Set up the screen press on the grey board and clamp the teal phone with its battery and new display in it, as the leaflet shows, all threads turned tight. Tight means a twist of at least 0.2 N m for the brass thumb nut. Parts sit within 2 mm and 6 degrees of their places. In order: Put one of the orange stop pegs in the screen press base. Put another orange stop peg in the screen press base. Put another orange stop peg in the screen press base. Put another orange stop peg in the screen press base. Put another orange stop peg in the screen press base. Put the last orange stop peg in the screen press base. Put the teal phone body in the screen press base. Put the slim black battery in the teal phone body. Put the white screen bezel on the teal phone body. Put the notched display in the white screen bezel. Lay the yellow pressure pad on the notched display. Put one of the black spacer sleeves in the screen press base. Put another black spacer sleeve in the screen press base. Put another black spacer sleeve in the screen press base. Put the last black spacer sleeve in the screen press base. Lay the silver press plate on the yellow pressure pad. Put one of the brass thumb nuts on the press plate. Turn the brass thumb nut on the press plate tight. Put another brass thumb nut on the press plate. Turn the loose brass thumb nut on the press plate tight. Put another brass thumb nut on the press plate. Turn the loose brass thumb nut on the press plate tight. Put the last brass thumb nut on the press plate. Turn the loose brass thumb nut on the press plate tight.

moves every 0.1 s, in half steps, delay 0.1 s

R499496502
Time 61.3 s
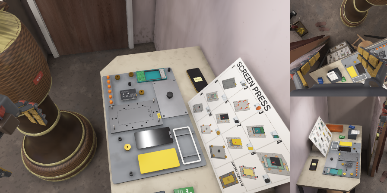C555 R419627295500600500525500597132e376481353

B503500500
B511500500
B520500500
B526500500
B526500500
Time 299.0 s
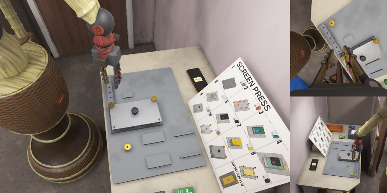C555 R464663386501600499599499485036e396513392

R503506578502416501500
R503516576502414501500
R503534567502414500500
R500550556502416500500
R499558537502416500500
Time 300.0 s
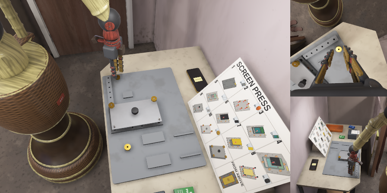C555 R465680410500600500520500598036e409522402

hold
hold
hold
R498516500
R498532500
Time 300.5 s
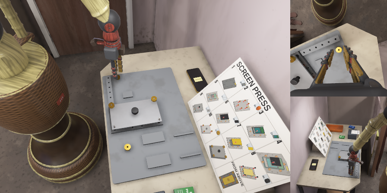C555 R465681410500600500517500598036e410523402

R498534499
R500522498
hold
hold
R498496499
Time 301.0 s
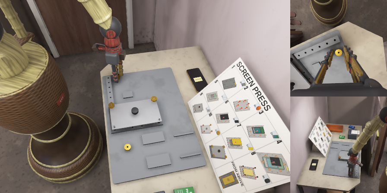C555 R465687409500600500517500598036e414526402

R498498499500498498479
hold
R498496499500500500500
hold
hold
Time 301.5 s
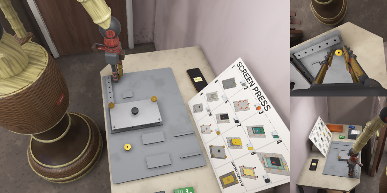C555 R465687409500600500517500599029e414526403

hold
hold
hold
hold
hold
R498474500500500500490
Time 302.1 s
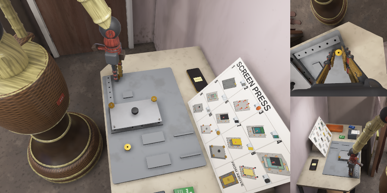C555 R465687409500600500517500599023e414526403

R499446496500498500500
R497418482500486500500
R497410464500472500500
R501424432500466500500
R500450405500464502500
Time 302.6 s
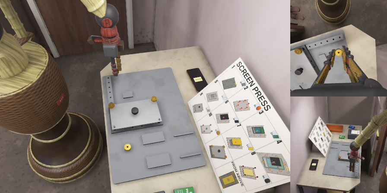C555 R465669402501600501500499600023e401516398

R502478388499464502500
R503492382498464500500
R501498382498464500500
R499496383498464499500
R499496383496464499500
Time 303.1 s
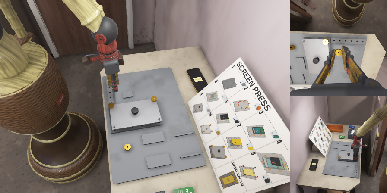C555 R466666373500600502468498595023e401516385

R499498383496464499500
R500500386498464500500
R501502392498466500500
R500506409498466500500
R499510430498464499500
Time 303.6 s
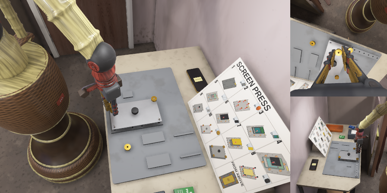C555 R467667345500600502440499580023e404519372

R499510455498464499500
R498510476498466500500
R498506490498478500500
hold
hold
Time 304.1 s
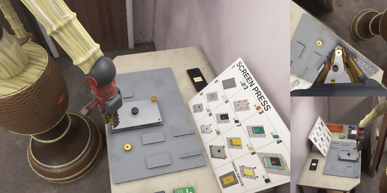C555 R467669338500600501423499564023e405521369

hold
hold
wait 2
R498510500
R498522500
R498528500
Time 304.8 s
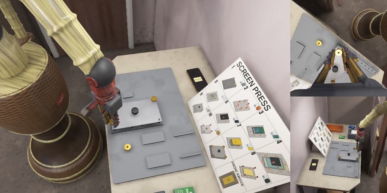C555 R467672338500600501423499564023e407523368

R498522500498494499500
R498514500498470499500
R499506502500444500500
R499502502500432500500
R500502500500434500500
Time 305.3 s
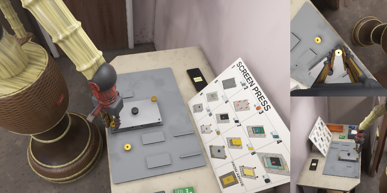C555 R467676338500600500406500535023e409525367

R498498500500458500500
hold
R498496500
hold
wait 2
R498506500
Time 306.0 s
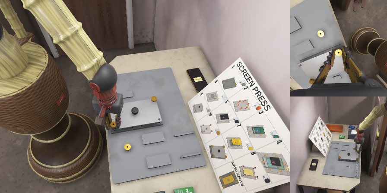C555 R467677338500600500402500517023e409525367

R498514500500506500500
R498512500500542500500
R498502500500582498500
R498502500500604498500
R498502500500608500500
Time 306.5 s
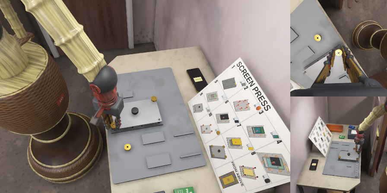C555 R467678338500600500416500554023e410526367

R498502500500610500500
R500502498500610500500
R500502498500608500500
R500502498500608500500
R500502498500608500500
